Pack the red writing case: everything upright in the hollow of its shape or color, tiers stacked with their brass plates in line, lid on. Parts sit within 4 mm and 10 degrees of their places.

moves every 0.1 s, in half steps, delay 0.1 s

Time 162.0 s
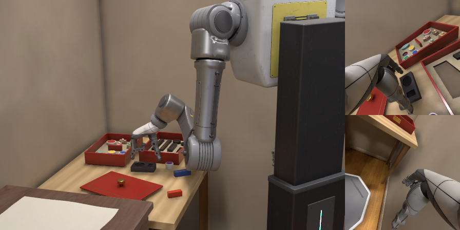C517 R614692695511599492423513563104t509490633i525612635m507613635r489613631e689613629 L469670669499600501599501485068t509510633i517399637m507453580r489457572e520635582

hold
hold
L500500500
L499502502
hold
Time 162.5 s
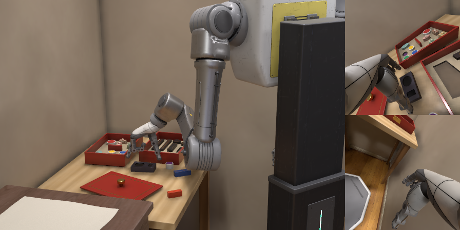C517 R614692695511599492423513563104t509490633i525612635m507613635r489613631e689613629 L469670669500600501599500485074t509510633i516388634m507453580r489457572e520635582

hold
hold
L501490498
L501480498
L500472500499500502500
L502474501
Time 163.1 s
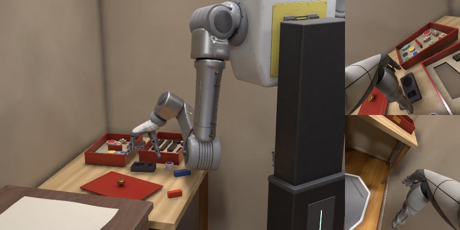C517 R614692695511599492423513563104t509490633i525612635m507613635r489613631e689613629 L469667669500600500599500485074t509510633i516388634m507453580r489457572e520635583

L502496501
L500522500
L501528498
L501518498
L501508498
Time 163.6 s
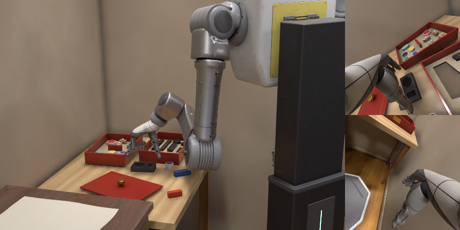C517 R614692695511599492423513563104t509490633i525612635m507613635r489613631e689613629 L469669669499600500599501485074t509510633i516388634m507453580r489457572e521635583

hold
hold
L500500500
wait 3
L499506497t501494501i500503501
L499514497501502503500t501493501i500505501e493498491
L499528497e494498489
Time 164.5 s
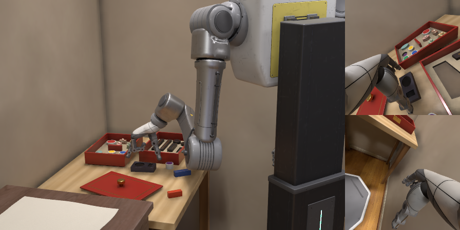C517 R614692696511599492423513563104t509490633i525612635m507613635r489613631e689613629 L469671669499600500599501485069t509507634i516390635m507453580r489457572e521635582

L501536498t501496500i500505500e499498491
L500532500t501496500i500504500
L500520500i500504500
L501510498t501496500i500504500
Lt500501500i500504500
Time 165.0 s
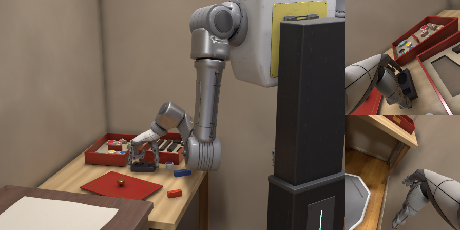C517 R614692695511599492423513563104t509490633i525612635m507613635r489613631e689613629 L469678669498600500599502484059t510501634i516398636m507453580r489457572e521635581

Lt500498500i500502500r500500499
Lt500492501i500507501m500500498r500500498
Lt500485501i500512501m500500496r500500497
Lt500484501i500514501r500500497
Lt500484500i500515501m500500497r500500497
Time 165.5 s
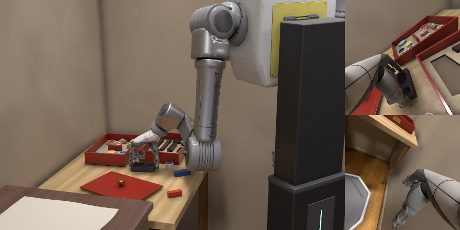C517 R614692695511599492423513563104t509490633i525612635m507613635r489613631e689613629 L469678669498600501599502484056t511499634i516400636m507453577r489457569e521635581

Lt500485500i501515501m500500497r500500497
L500498500t500485500m500500497r500500497
L500490500t500485501m500500497r500499497
L500478500t500485501m500500497r500499497
L500450500t500485501m500500497r500499497
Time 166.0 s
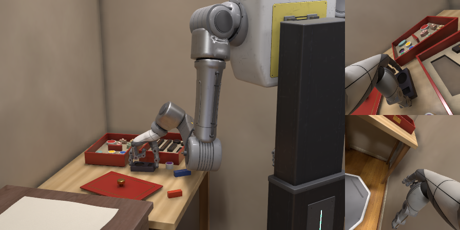C517 R614692696511599492423514563104t509490633i525612635m507613635r489613631e689613629 L469676669498600501599502484056t511498634i517400636m507453572r489456564e521635581

L501428498t500485500m500500497r500499497
L500420500500506500500t500485500m500499497e484500508
L501432503500514500500t500485500r500499498e473498502
L503456508500530500500t500485501m500499498r500499499e463492485
L506480511498546499500t500485501r500498499e452484465
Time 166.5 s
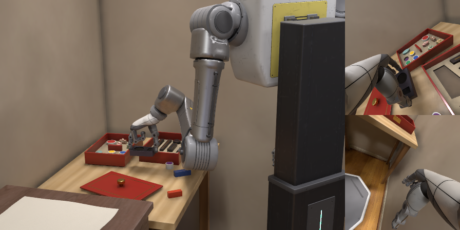C517 R614692696511599492423514563104t509490633i525612635m507613635r489613631e689613629 L470660670498600501596502474057t511498634i517400636m507452568r489454561e516634581

L508494516498562499500t500485501e436476452
L509496519501572498500t500485500e421466445
L511498520501578498500t500485500e407458446
L511498520501580498500t500485500e396448453
L512498522501580498500t500485501e389440465
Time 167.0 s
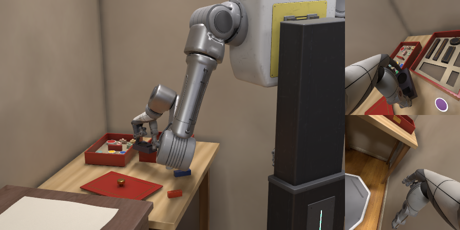C517 R614692695511599492423513563104t509490633i525612635m507613635r489613631e689613629 L472659675499600500563501422057t511498634i517400636m507451567r489453560e495625569

L512498522501580498500t500485501
L510498522501580498500t500485501
L510498522501580498500t500485500
L512498522499580497500t500485500
L510498522499578497500t500485500i500515501
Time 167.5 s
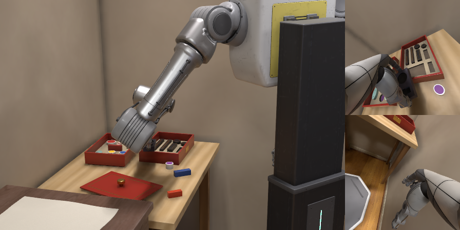C517 R614692695511599492423514563104t509490633i525612635m507613635r489613631e689613629 L475660681499600499496499400057t511498634i517400636m507451567r489453560e466606569

L509496521499574497500t500485501
L509494521501572498500t500485501
L509494519501570498500t500485501
L509496519499566497500t500485500e443440574
L509496519499564497500t500485500e460458576
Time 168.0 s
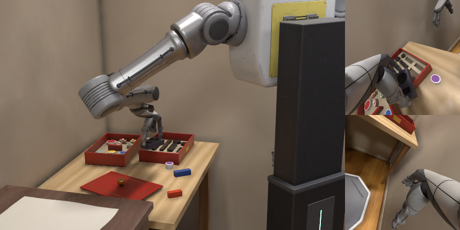C517 R614692696511599492423514563104t509490633i525612635m507613635r489613631e689613629 L478660686498600499437499422057t511499634i517400636m507451567r489453560e445587586

L509494519499564497500t500485500e472470577
L509494519500566500500t500485501
L511496520500568500500t500485501
L513496521498570499500t500485501
L512496522498570499500t500485500
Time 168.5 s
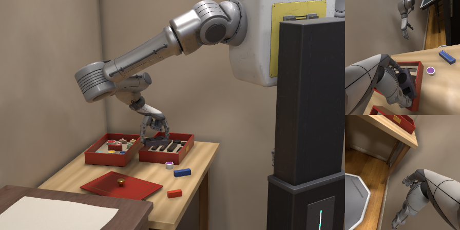C517 R614692695511599492423514563104t509490633i525612635m507613635r489613631e689612629 L480660691498600500404499471057t511499634i517400636m507451567r489453560e441583606

L512496522499570502500t500485500
L512498518499566502500t500485500
L509506515499550502500t500485501
L507516509498534499500t500485501
L503518503500518500500t500485501
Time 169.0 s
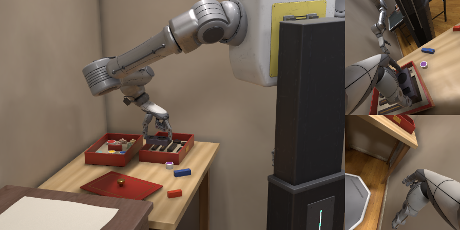C517 R614692696511599492423514563104t509490633i525612635m507613635r489613631e689612629 L482662695498600501402498520057t511499634i517400636m507451567r489453560e443584623

L502516501t500485500
L501508498499500502500t500485500
Lt500485500
Lt500485501
Lt500485501
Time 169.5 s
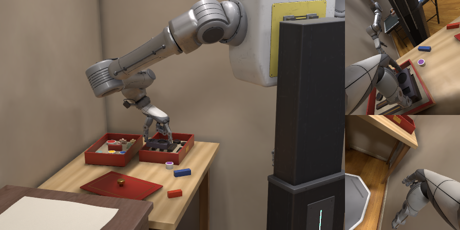C517 R614692695511599492423514563104t509490633i525612635m507613635r489613631e689612629 L483664695498600500403498523057t511499634i517400636m507451567r489453560e444585625

Lt500485501
L501498498t500485500
Lt500485500
Lt500485500
Lt500485501
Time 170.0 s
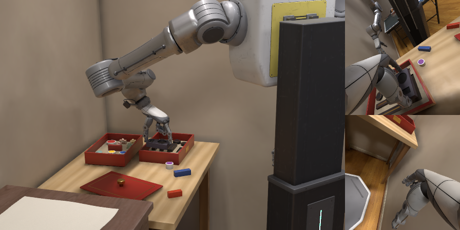C517 R614692696511599492423514563104t509490633i525612635m507613635r489613631e689612629 L482664695498600500403498523057t511499634i517400636m507451567r489453560e445585625

Lt500485501
Lt500485501
Lt500485500
L503496499t500485500
L504494500t500485500
Lt500485501
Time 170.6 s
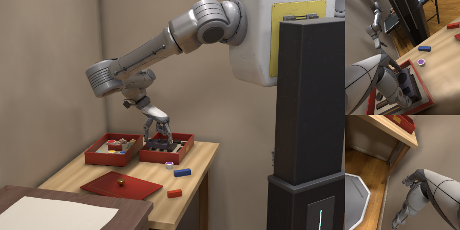C517 R614692696511599492423514563104t509490633i525612635m507613635r489613631e689612629 L483664695498600500403498523057t511499634i517400636m507451567r489453560e444585625

L503496499t500485501
Lt500485501
Lt500485501
L501498498t500485500
L501502498t500485500
L503510499t500485500
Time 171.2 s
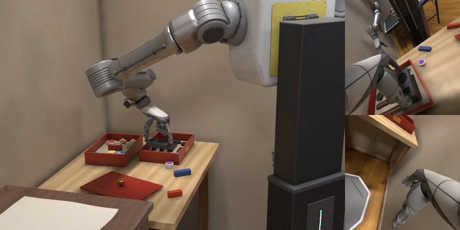C517 R614692696511599492423514563104t509490633i525612635m507613635r489613631e689612629 L483664695498600500403498523057t511499634i517400636m507451567r489453560e445585625

L503522499t500485501
L503532499t500485501
L503538499t500485501
L503536499502500501500t500485500
L503528499t500485500
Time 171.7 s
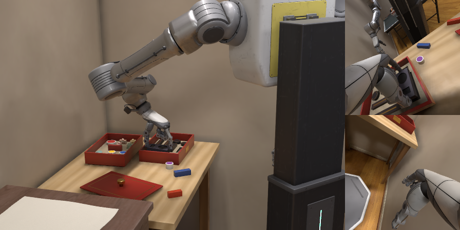C517 R614692696511599492423514563104t509490633i525612635m507613635r489613631e689612629 L483672696498600500403498523057t511499634i517400636m507451567r489453560e447590626

L501516498t500485500
L501508498t500484501
Lt500484501
Lt500484501
Lt500484501
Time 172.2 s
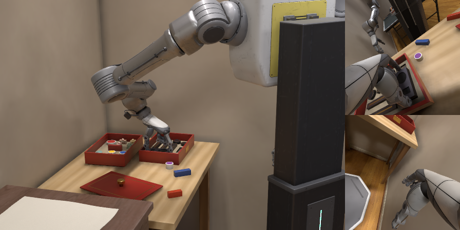C517 R614692696511599492423514563104t509490633i525612635m507613635r489613631e689612629 L483675696498600501403498523057t510499634i516400636m507451567r489453560e448591626

Lt500484501
Lt500484501
L503498497t500484500
L503492497t500484500
L501486498t500484500
L501482498t500484501
L501484498t500485501
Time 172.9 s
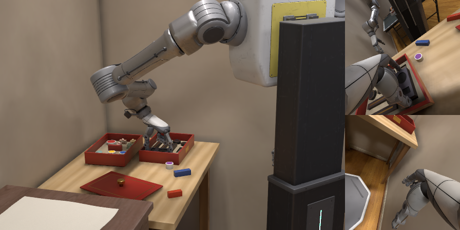C517 R614692696511599492423514563104t509490633i525612635m507613635r489613631e689612629 L483673696498600501403498523057t511498634i517400636m507451567r489453560e448590626

L503490499t500485501
Lt500485500
Lt500485500
Lt500485500
Lt500485501
Lt500485501
Lt500485501
Lt500485500
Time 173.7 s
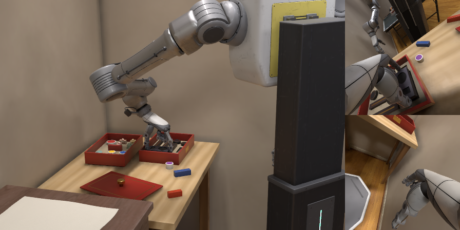C517 R614692696511599492423514563104t509490633i525612635m507613635r489613631e689612629 L483672696498600501403497523057t511499634i517400636m507451567r489453560e447590625

L501498498t500485500
L500500500t500485500
L500502500501502503500t500485501
L500508500t500485501
L500510500501500503500t500485501
L501510498t500485501
L501506498t500485500
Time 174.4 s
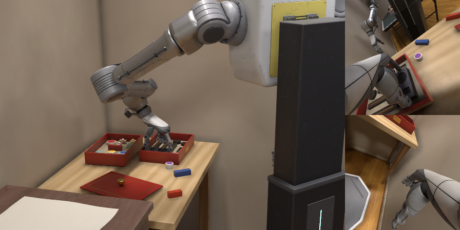C517 R614692696511599492423514563104t509490633i525612635m507613635r489613631e689612629 L483675696496600502403496524057t511499634i517400636m507451567r489453560e448591626

Lt500485500
Lt500485500
Lt500485501
Lt500485501
Lt500485501
Lt500485500
L503498499t500492501i500507501
L503500499t500500499i500501500
Lt500501500i500499500
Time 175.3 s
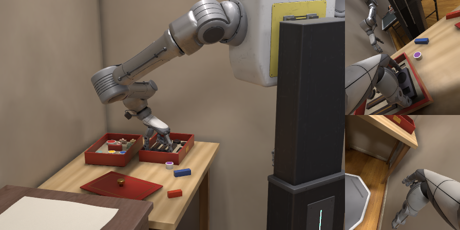C517 R614692696511599492423514563104t509490633i525612635m507613635r489613631e689612629 L483676696496600502403496524058t510499634i517399636m507451567r489453560e448591626

Lt500501500
Lt500501500i500499500
Lt500501500
Lt500502500i500499500
L501496498i500499500
L501488498
L501480498
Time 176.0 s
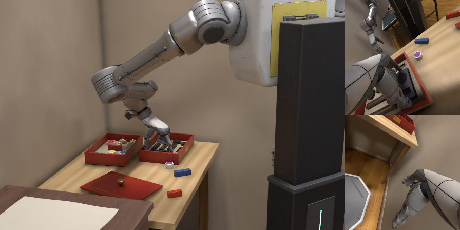C517 R614692696511599492423514563104t509490633i525612635m507613635r489613631e689612629 L483676696496600502403496524061t510502634i516397636m507451567r489453560e448591626

L501464498
L501444498
L502442490500498500500e477468488
L506460474498494499500i500499500m500501505r500502504
L511480446496490498500m500501506r500503507
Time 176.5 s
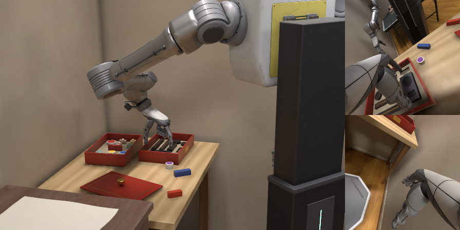C517 R614693696511599492423514563104t509490633i525612635m507613635r489613631e689613629 L483665695496600502403495523062t510502634i516397636m507452567r489453560e444585622

L517492416496484498500t500501500i500499500m500500508r500503507
L521498392496478498500m500500507r500501506
L525500376494474498500m500500506r500501504
L526500370494472498500r500500503
L526500370495474496500m500500502
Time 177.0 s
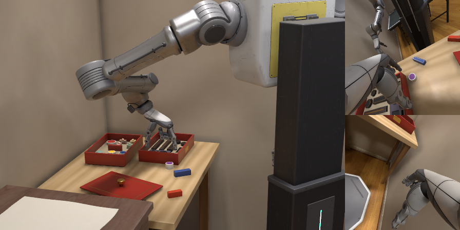C517 R614692695511599492423514563104t509490633i525612635m507613635r489613631e689613629 L487663670496600498400497505063t510503634i516395636m507453579r489457570e440580596

L526500370495474496500r500500501
L525498372495474496500
L526498370495472496500
L526500370495472496500
L526502374495474496500
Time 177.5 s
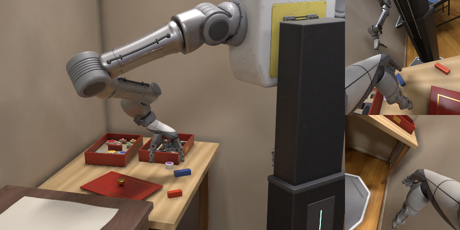C517 R614692695511599492423514563104t509490633i525612635m507613635r489613631e689613629 L493663636501600493402499480063t510503634i516395636m507453580r489457571e442566566

L525502383495476496500
L519510402497480497500
L514524430497486497500
L509530458499492497500
L504524484
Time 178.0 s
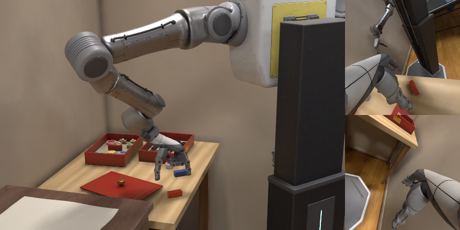C517 R614692695511599492423513563104t509490633i525612635m507613635r489613631e689613629 L498668611506599491407502463063t510503634i516395636m507453580r489457571e446556554

L502516496
hold
hold
hold
hold
L502500501
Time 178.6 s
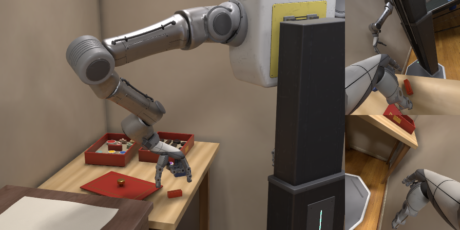C517 R614692695511599492423514563104t509490633i525612635m507613635r489613631e689613629 L498670610506599491407502463063t510503634i516395636m507453580r489457571e447557553

hold
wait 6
L502500501t501497500i500503500
Lt501496500i500504500
L502502501t501496500i500504500
Lt501496500i500504500
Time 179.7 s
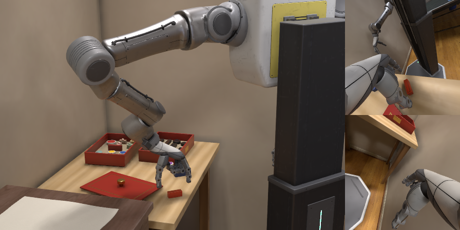C517 R614692695511599492423514563104t509490633i525612635m507613635r489613631e689613629 L498670610506599491407502463057t510499634i517399636m507453580r489457571e447558553

L502502501t501495500i500504500
Li500504500
L502502501t501495500i500504500
L502502501t501495500i500504500
L502506501t501495500i500504500
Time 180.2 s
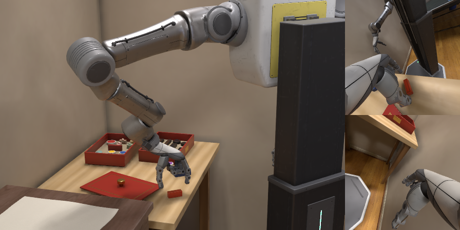C517 R614692695511599492423514563104t509490633i525612635m507613635r489613631e689613629 L499671610506599491407502463047t512492634i517406636m507453580r489457571e447559553

L503510503t501496500i500504500
L505522504499500502500t501496500i500504500
L505532504t501496500i500504500
L504528502i500504500
L502518501t501497500i500505500
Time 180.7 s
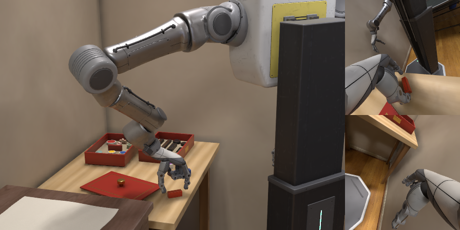C517 R614692695511599492423514563104t509490633i525612635m507613635r489613631e689613629 L499677611505599491407501463038t513486634i517412636m507453580r489457571e448565554

Li499505500
Li499505500
L502498501t500498500i500505500
Lt500498500i500506500
Lt500497500i500506500
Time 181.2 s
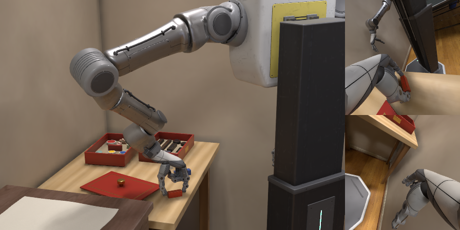C517 R614692695511599492423514563104t509490633i525612635m507613635r489613631e689613629 L499678611505599491407501463031t513483634i516419636m507453580r489457571e448566554

Lt500497501i500506500
Lt500499500i500502499
Lt500495500i501506499m500500499r500500499
Lt500490499i501510498m500500496r500500497
L502492501t500488498i501512498
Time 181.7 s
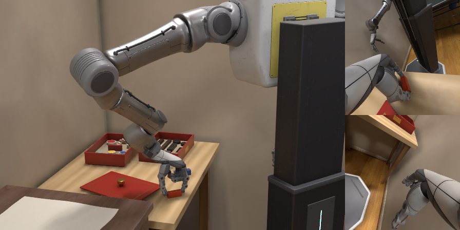C517 R614692695511599492423514563104t509490633i525612635m507613635r489613631e689613629 L499678611505599491407501463029t513483634i516423635m507453578r489457570e448566554

L501478503t500489498i501511498m500500497r500500497
L502452516500494500500t501487498i501512498m500500497r500500497
L501432535499488502500t501487498m500500497r500500497
L502428564497480501500t501487498m500500497r500500497
L502440590497470501500t501488498m500500497r500499497
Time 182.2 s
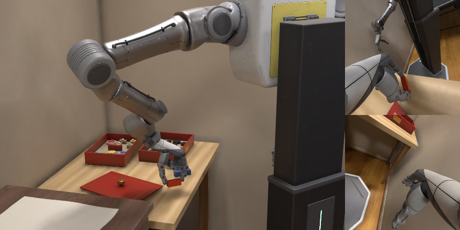C517 R614692695511599492423513563104t509490633i525612635m507613635r489613631e689613629 L499666618505599490410500456028t513482634i516423636m507453573r489457565e447559554

L503462612498464504500t501488498i502513497m500500497r500499497
L503484623498460504500t501488498m500500497r500499497
L502496626498458504500t501488498m500500497r500499498
L502500626498456504500t500488499m500499498r500499498
L504500627498456504500t501488499i501512498m500499498r500498499
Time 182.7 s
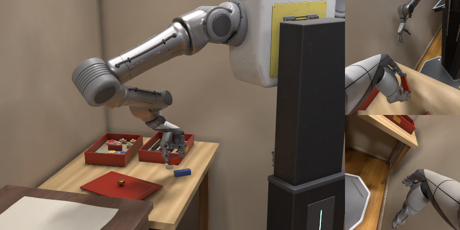C517 R614692695511599492423514563104t509490633i525612635m507613635r489613631e689613629 L499661648506599489431496427029t513483634i517424635m507452569r489455561e450579561

L504500627498458506500t501487499
L504500627498458506500t501486498
L502500626498458504500t501487498
L503500618498460504500t501487498
L502500605498466504500t501488498
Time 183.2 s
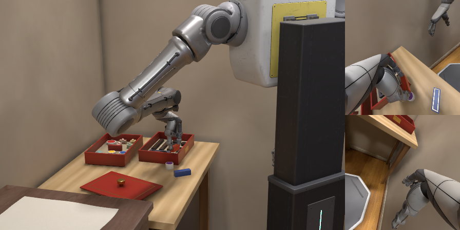C517 R614692696511599492423514563104t509490633i525612635m507613635r489613631e689613629 L500661680508599489463492408029t513482634i516423636m507451567r489453560e459605580

L503506577498474504500t501488498
L503512549499484502500t501488498
L503514523501492503500t501487498
L501514507t501487498
Lt501488498
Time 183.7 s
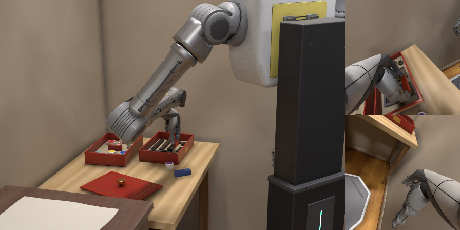C517 R614692696511599492423514563104t509490633i525612635m507613635r489613631e689613629 L500664693508599489476491403029t513482634i516423636m507451567r489453560e465613590

L501504498t501488498
Lt501488498
Lt501487498
Lt501487498
Lt500488498
Lt500488498
L501500498t500488498
Lt500487498
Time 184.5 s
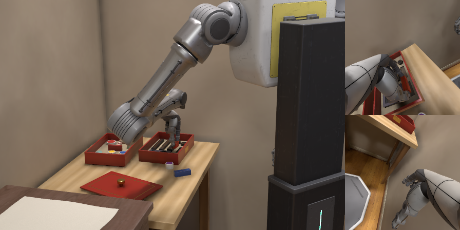C517 R614692696511599492423514563104t509490633i525612635m507613635r489613631e689613629 L500664693507599489476491403029t513482634i516423636m507451567r489453560e465613590

Lt500487498
Lt500487498
Lt500488499
Lt500488499
L502498496t500487498
Lt500487498
Lt500487498
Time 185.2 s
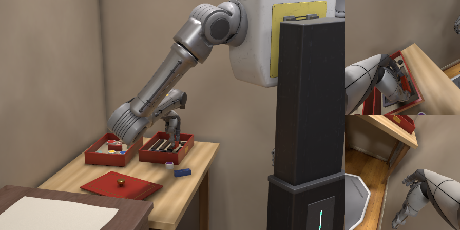C517 R614692696511599492423514563104t509490633i525612635m507613635r489613631e689613629 L500664692507599489476491403029t513482634i516423636m507451567r489453560e465613590

Lt500488498
Lt500488498
Lt500488498
L500502500t500487498
L500510500t500487498
L500522500500498500500t500487498
L500532500t500487498
L500538500t500488498
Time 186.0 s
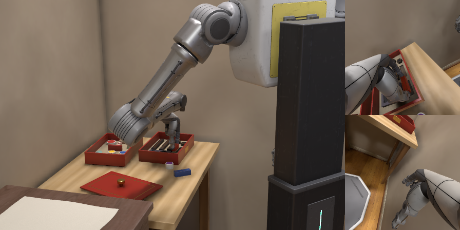C517 R614692696511599492423514563104t509490633i525612635m507613635r489613631e689613629 L499669693508599489476491403029t513482634i516423636m507451567r489453560e467614590

L501534498t500488498
L501526498t500488498
L501516498t500487498
Lt500487498
Lt500487498
